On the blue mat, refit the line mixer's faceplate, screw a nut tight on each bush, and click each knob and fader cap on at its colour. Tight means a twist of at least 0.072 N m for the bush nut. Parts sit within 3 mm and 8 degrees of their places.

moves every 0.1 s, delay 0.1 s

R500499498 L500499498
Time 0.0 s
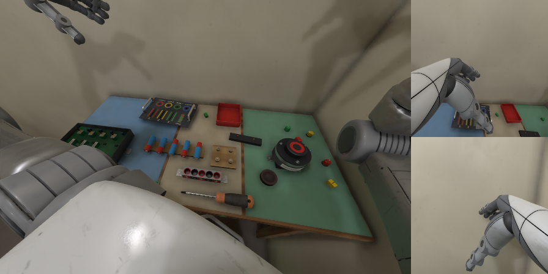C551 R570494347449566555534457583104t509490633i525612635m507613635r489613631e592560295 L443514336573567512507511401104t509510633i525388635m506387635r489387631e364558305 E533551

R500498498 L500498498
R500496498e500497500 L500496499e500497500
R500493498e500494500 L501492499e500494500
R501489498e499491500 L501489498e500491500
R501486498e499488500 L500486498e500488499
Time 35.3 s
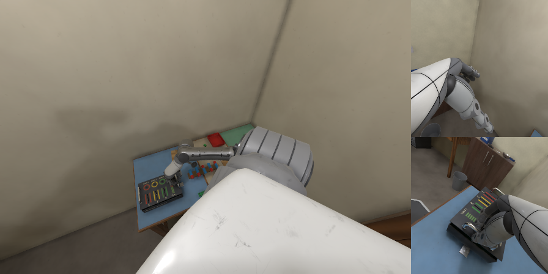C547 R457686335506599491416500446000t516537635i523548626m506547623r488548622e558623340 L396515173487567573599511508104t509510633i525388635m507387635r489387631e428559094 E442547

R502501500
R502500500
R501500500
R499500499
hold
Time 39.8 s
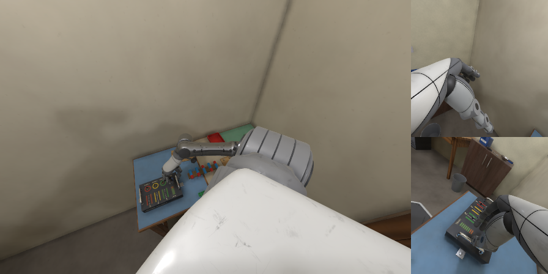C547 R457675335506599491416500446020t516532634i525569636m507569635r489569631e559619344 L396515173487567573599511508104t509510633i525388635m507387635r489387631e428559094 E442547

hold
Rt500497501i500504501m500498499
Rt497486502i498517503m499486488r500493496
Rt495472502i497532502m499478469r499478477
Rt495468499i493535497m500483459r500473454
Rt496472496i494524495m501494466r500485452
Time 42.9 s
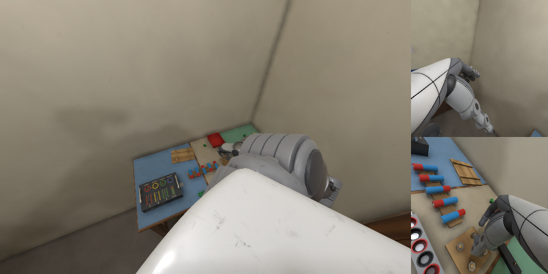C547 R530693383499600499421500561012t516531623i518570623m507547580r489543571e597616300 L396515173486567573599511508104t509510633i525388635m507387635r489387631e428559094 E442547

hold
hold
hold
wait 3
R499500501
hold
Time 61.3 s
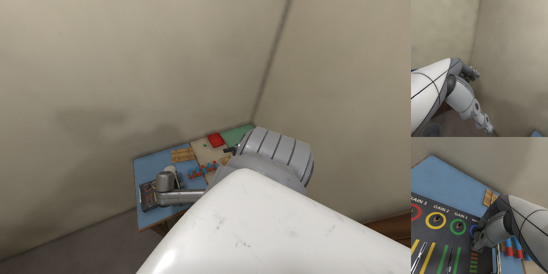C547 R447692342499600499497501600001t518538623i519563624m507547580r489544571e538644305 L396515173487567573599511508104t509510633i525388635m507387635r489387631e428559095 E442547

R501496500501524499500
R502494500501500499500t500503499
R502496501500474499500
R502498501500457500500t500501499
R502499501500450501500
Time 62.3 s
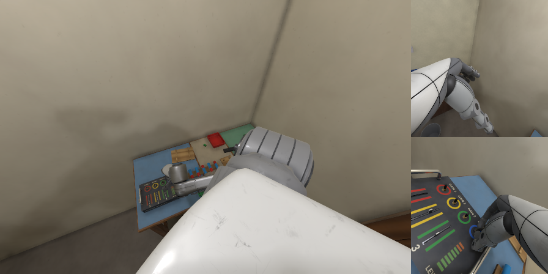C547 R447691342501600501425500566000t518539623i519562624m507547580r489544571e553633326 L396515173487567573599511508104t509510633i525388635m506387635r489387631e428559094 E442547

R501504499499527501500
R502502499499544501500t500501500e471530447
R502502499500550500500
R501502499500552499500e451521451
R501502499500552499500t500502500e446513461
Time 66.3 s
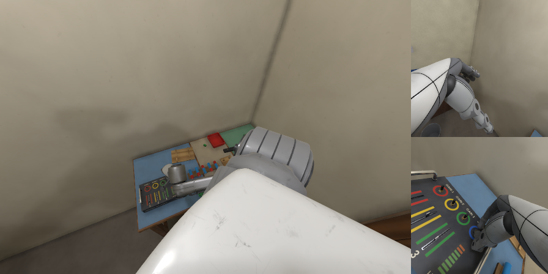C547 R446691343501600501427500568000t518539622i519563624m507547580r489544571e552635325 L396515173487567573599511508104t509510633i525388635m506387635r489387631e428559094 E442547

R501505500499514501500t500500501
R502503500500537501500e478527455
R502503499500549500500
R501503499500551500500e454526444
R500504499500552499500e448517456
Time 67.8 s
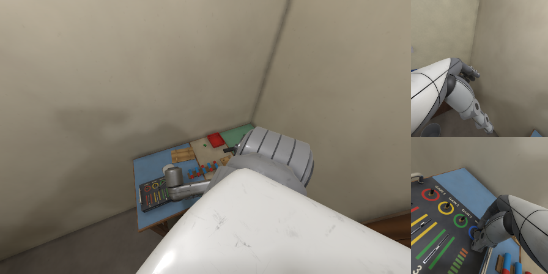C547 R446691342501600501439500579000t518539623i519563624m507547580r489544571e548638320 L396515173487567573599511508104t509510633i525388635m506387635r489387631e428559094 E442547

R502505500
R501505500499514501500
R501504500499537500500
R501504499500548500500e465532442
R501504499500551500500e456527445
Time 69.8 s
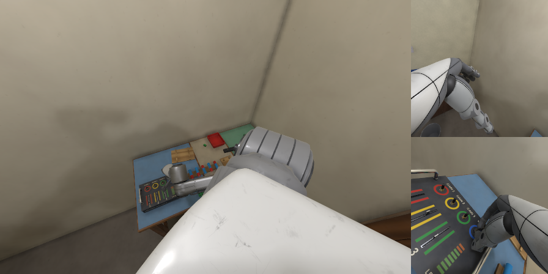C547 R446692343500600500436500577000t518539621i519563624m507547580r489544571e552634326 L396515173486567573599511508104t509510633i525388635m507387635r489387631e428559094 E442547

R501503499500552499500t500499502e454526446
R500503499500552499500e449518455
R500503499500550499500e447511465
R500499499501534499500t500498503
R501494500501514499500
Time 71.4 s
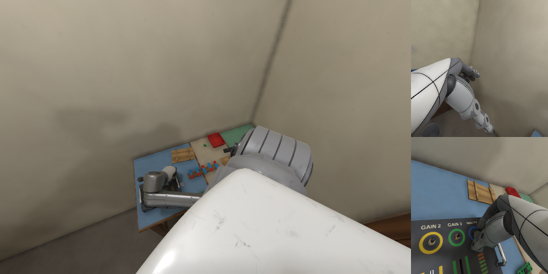C547 R447690342500600500527500596000t518539623i519563624m507547580r489544571e525646298 L396515173487567573599511508104t509510633i525388635m507387635r489387631e428559094 E442547

R501501501500479500500
R501501502500457500500e547492535
R502501501500449501500
R502501501499449501500e550478551
R502501501499449501500
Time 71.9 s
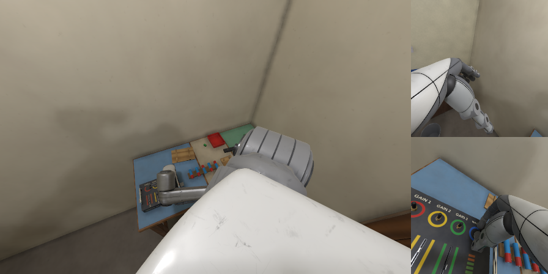C547 R446691343501600500469500595000t518538623i519563624m507547580r489544571e540643310 L396515173487567573599511508104t509510633i525388635m507387635r489387631e428558094 E442547

R501500500499452501500t500501499e535466556
R501503500499470501500
R501506500499493501500
R501505499499519501500
R502504499499540501500t500501501e476529450
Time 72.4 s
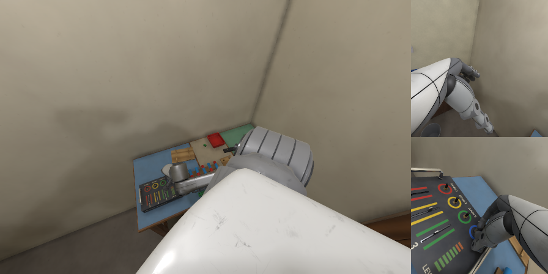C547 R446692343500600500427500569000t518539621i519563624m507547580r489544571e553632330 L396515173487567573599511508104t509510633i525388635m507387635r489387631e428559094 E442547

R501504499500550500500e463531443
R501504499500552499500e453526445
R500503500500552499500t500500502e447519451
R500503500501548499500
R500499499501530499500
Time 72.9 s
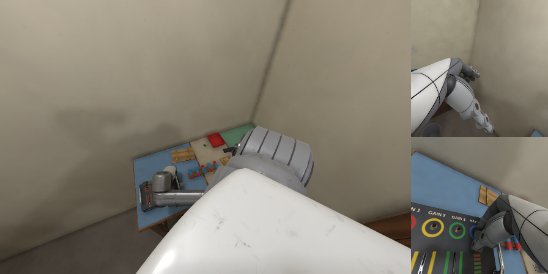C547 R446692343498600499509501600000t518539621i519563624m507547580r489544571e534645304 L396515173486567573599511508104t509510633i525388635m507387635r489387631e428559095 E442547

R500496500500508499500t500500503
R502497502500481499500
R503498502501460499500e543492533
R503499500501451500500t500500499
R502500501500449501500e549478551
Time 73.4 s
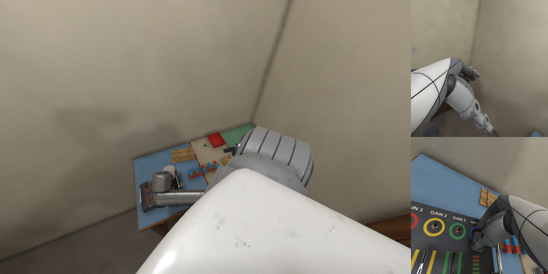C547 R447691343501600500487500599000t517538624i519563624m507547580r489544571e535645304 L396515173487567573599511508104t509510633i525388635m506387635r489387631e428558094 E443547

R501499501499449501500
R501500500499453501500t500501499
R501503500499470501500
R501505500499492501500t500501499
R501505499499519501500e490514478
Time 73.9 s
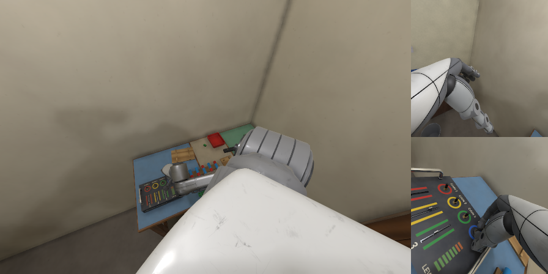C547 R446692342500600501424500565000t518539621i519563624m507547580r489544571e553632328 L396515173487567573599511508104t509510633i525388635m507387635r489387631e428559094 E442547

R501504499499540500500e475528453
R501503499500549500500t500501501e462531442
R500503499500551500500
R500504499500552499500t500501502e448516460
R500503499500548499500e449508477
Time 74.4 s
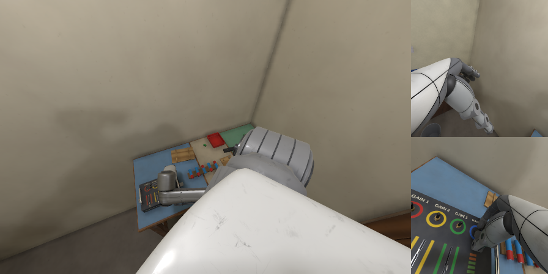C547 R446692343499600499491501600000t518540620i519563624m507547580r489544571e540644307 L396515173486567573599511508104t509510633i525388635m507387635r489387631e428559095 E442547

R500499500501530499500
R500496501501508498500t500499503
R501497502500482499500
R502498502500461500500
R503499501500451500500
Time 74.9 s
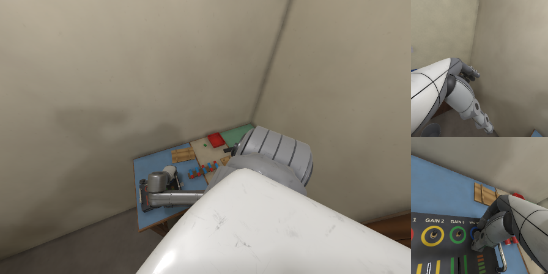C547 R447691343500600500506500600000t518538623i519563624m507547580r489544571e531645303 L396515173487567573599511508104t509510633i525388635m507387635r489387631e429558094 E443547

R502499500500449501500
R501499501500448501500e544471554
R501500501499452501500t500501499
R501503500499470501500
R501506500499493501500
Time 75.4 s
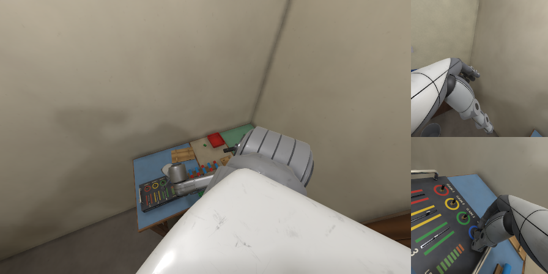C547 R446691343501600501426500567000t518539623i519563624m507547580r489544571e552633327 L396515173487567573599511508104t509510633i525388635m507387635r489387631e428559094 E442547

R501506499499519501500e491515476
R501505499499540501500e476529452
R501504499500550500500e463531442
R500504499500552499500e453526444
R500504499500551499500e448518456
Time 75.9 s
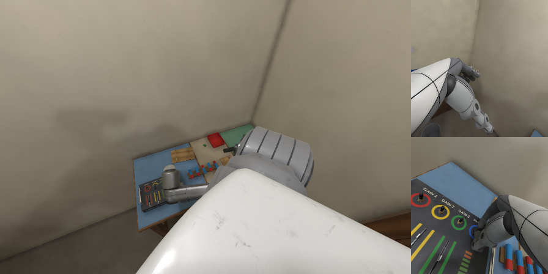C547 R446692343499600499472500596000t518539621i519563624m507547580r489544571e544641315 L396515173486567573599511508104t509510633i525388635m507387635r489387631e428559095 E442547

R500504499500548499500e448511467
R500500500501530499500t500499503
R500497500501508499500
R501497501500482499500
R502499502500460500500
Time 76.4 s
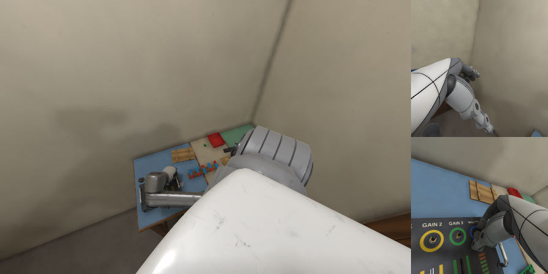C547 R447691342500600500521500598000t518539623i519563624m507547580r489544571e527646300 L396515173487567573599511508104t509510633i525388635m507387635r489387631e429558095 E442547

R502499501500451500500
R502499501500449501500
R501500501500449501500t500501499
R501500500499453501500e534467554
R501503500499470501500t500501499
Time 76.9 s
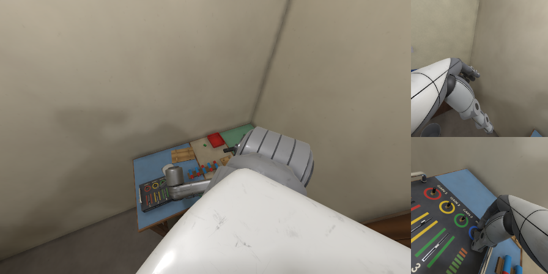C547 R446691343501600501436500577000t518539623i519563624m507547580r489544571e549637321 L396515173487567573599511508104t509510633i525388635m507387635r489387631e428559094 E442547

R501506501499493501500t500500499
R501506499499519501500
R501505499499540501500e476530450
R501504499500549500500t500500501e463531443
R501504499500552499500e453525445
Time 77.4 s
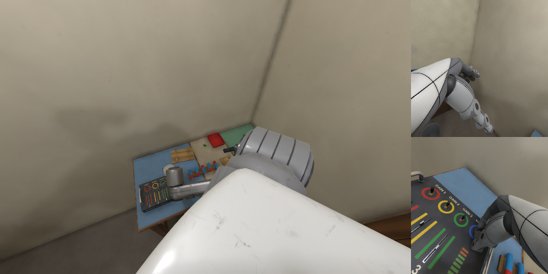C547 R446692343499600499454500589000t518539621i519563624m507547580r489544571e548638320 L396515173486567573599511508104t509510633i525388635m507387635r489387631e427559095 E442547

R500504499500552499500t500500502e448517456
R500502499500548499500e448510467
R500498500501531499500
R500493500t500499503
R501494501
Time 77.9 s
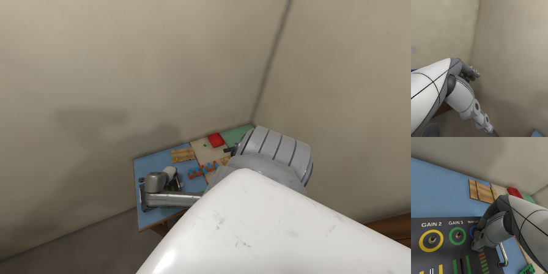C547 R447691342500600500527500596000t518539622i519563624m507547580r489544571e527646299 L396515173487567573599511508104t509510633i525388635m507387635r489387631e428558095 E442547

hold
hold
Rt500501499
hold
Rt500501499
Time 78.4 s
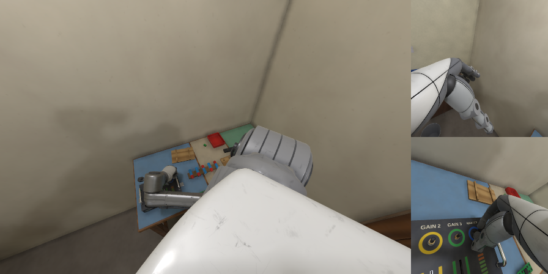C547 R447690342500600500527500596000t517538624i519563624m507547580r489544571e526646298 L396515173487567573599511508104t509510633i525388635m506387635r489387631e428559094 E442547

R501499500t500501499
hold
Rt500501499
Rt500501499
hold
Rt500501499
R501500500500489501500
R501501501500469501500e534495525
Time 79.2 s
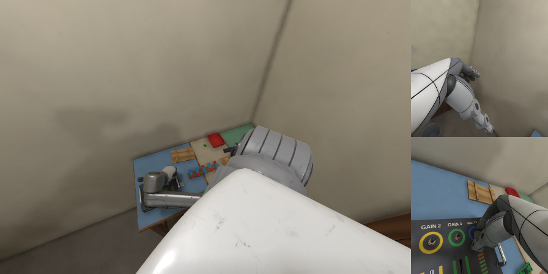C547 R447690342500600500527500596000t518539622i519563624m507547580r489544571e526646298 L396515173487567573599511508104t509510633i525388635m507387635r489387631e428559094 E442547

R501501502500454500500
R502501501499449500500t500500501e550481548
R502501501499448501500
R502501501499449501500e540466558
R501501500499461501500
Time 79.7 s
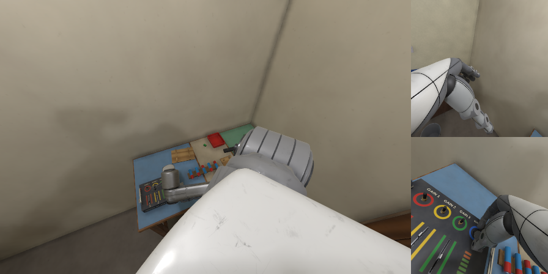C547 R446691342501600501451500587000t518539622i519563624m507547580r489544571e547638319 L396515173487567573599511508104t509510633i525388635m507387635r489387631e428559094 E442547

R501504500499480501500
R501505500499506501500
R502505500499531501500
R502504500500546500500e470532445
R501504500500551500500e458528446
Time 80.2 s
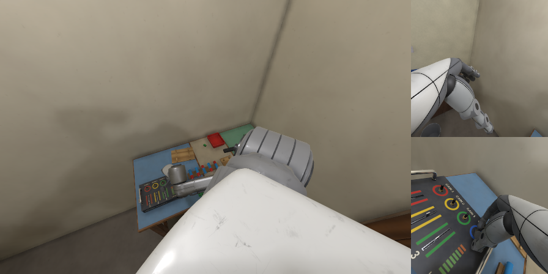C547 R446692342500600500439500579000t518539621i519563624m507547580r489544571e550636323 L396515173486567573599511508104t509510633i525388635m507387635r489387631e428559094 E442547

R501504500500552500500e450522449
R501504500500552499500e445515454
R501501499500540498500t500499502
R501498500501520498500
R501496501501494499500
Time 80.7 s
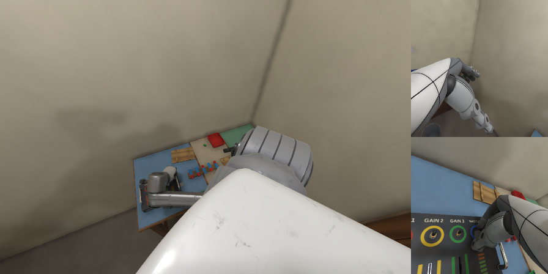C547 R447692342499600499523501597000t518540622i519563624m507547580r489544571e527646299 L396515173486567573599511508104t509510633i525388635m506387635r489387631e428559095 E442547

R502497501501469500500
R503499501500454500500e549489539
R502499501500450500500t500500499
R501499501499449501500e546475554
R500500500499448501500t500501499
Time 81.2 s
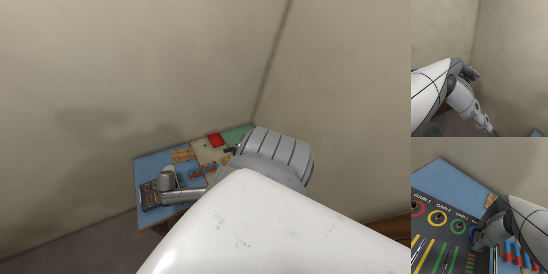C547 R446691343501600501469500595000t518538623i519563624m507547580r489544571e542642312 L396515173487567573599511508104t509510633i525388635m507387635r489387631e428559094 E442547

R501501500499460501500
R502504500499481501500
R502505500499506501500e498504493
R501504500499531501500e483522463
R501503500500546500500e468531445
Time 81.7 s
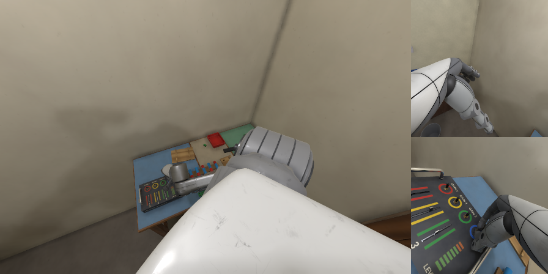C547 R446692342500600500427500569000t518539621i519563624m507547580r489544571e553633327 L396515173487567573599511508104t509510633i525388635m507387635r489387631e428559094 E442547

R501503499500552500500t500500502
R501503499500552500500e450522448
R501503500500552499500
R501501500501540498500
R501498499501520498500
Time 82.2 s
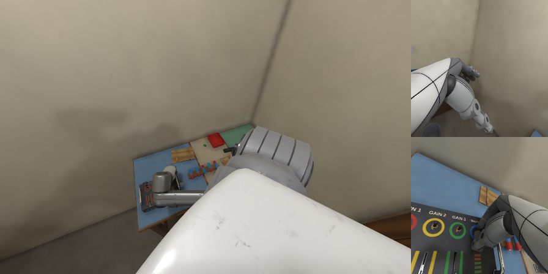C547 R446692343499600499510501599000t518539622i519563624m507547580r489544571e531646301 L396515173486567573599511508104t509510633i525388635m507387635r489387631e428559095 E442547

R501497501500494499500t500499502
R502497502500469500500e534495525
R503498501500455500500t500500499
R502499500500450501500e551482548
R501500500500449501500
